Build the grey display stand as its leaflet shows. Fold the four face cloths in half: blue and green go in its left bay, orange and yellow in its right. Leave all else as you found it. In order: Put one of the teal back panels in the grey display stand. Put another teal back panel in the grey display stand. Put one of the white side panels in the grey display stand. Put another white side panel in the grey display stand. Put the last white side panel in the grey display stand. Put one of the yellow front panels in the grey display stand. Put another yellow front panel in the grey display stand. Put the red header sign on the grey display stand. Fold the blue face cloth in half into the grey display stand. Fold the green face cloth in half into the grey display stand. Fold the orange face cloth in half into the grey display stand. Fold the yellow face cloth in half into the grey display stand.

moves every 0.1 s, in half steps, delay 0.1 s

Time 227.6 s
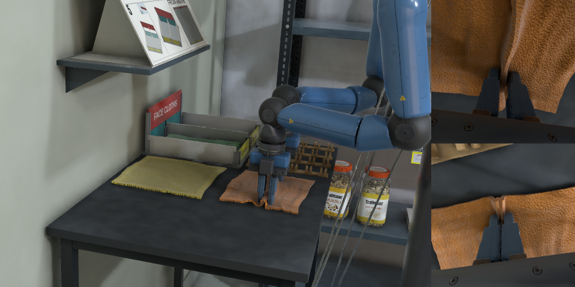C517 R552642636500600500596500472006e624582671 L541642594500600500596500471016e611579556

L502504499500500500497
hold
L502504499499500498497
hold
hold
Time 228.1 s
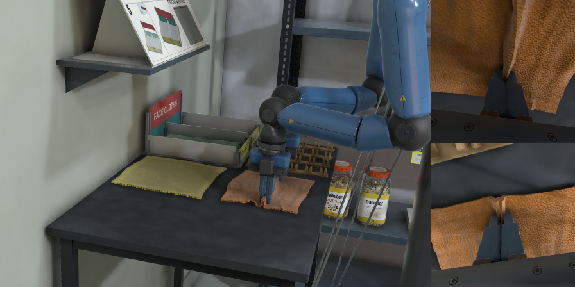C517 R552642636500600500596500472006e624582671 L541642594500600500596500471005e611579556

hold
hold
L502504499500500500504
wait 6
R501496502500498500500 L502496499499498498500
R501488502500496500500 L502486499499494498500
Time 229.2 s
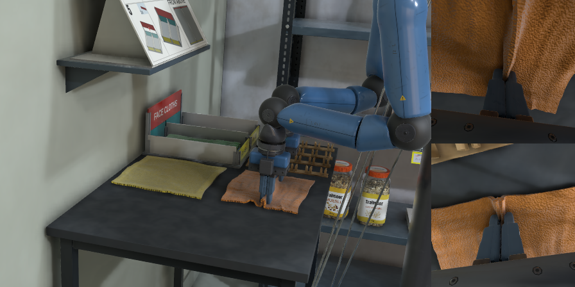C517 R552642636500600500596500472006e624582671 L541642594499600500596501471005e611579556

R499468503501496502500 L500466500500496500500
R499446503 L500448500501500502500
R500438500502500504500 L500440500502500504500
R498438501503500507500 L500438500501500506500
R496438502504500509500 L496438502502500510500
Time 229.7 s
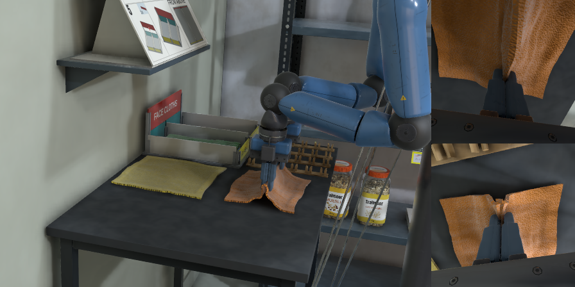C517 R552632636498600500596502473006e624582671 L541632594499600501596502473005e611578555

R493440503502500510500 L491440504503500512500
R486442508504500514500 L484442509504500514500
R478442514506500517500 L479442512505500515500
R472444515506500517500 L474444514504498518500
R468448517507500519500 L468446517505498520500
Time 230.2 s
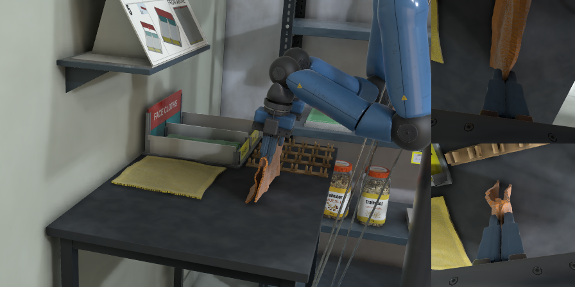C517 R549615638486599503596514474006e624582671 L538615596487599504595513473005e611578554

R464452518507500519500 L463450519505500520500
R461454520507500519500 L461454520507500519500
R466464518506500517500 L466466518506500517500
R475478513504500514500 L475478513504500514500
R486488508 L485488507
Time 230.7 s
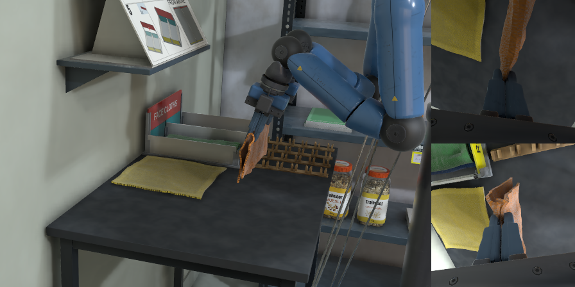C517 R540602643470595508592531475006e621582670 L528602601470595508592531475005e607580556

hold
L500500500
R502500499501500502500
hold
R500500500
